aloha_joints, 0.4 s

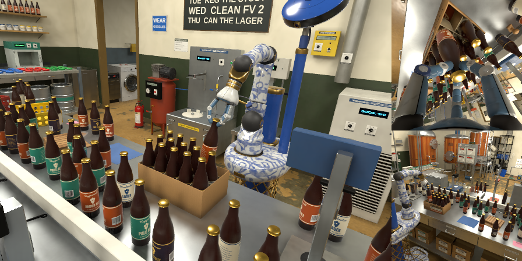R joints 1 -16 6 117 -11 58 7, 422 -3 323, 38 -15 -91, 93 8 37, 20, tips 0 -16 145, 12 7 146, -21 12 146. Torso joints 585. Base. Camera 1250 480 632, -77 -54 -34, -59 80 5
[0.010, -0.275, 0.109, 2.038, -0.186, 1.008, 0.119, 0.14, 0.000, -0.016, 0.145, 0.012, 0.007, 0.146, -0.021, 0.012, 0.146, 0.585, 0.000, 0.000, 0.000]

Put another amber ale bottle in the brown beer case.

[0.010, -0.276, 0.116, 2.058, -0.192, 0.991, 0.131, 0.12, -0.001, 0.007, 0.131, -0.024, -0.008, 0.116, 0.018, -0.007, 0.117, 0.585, 0.000, 0.000, 0.000]
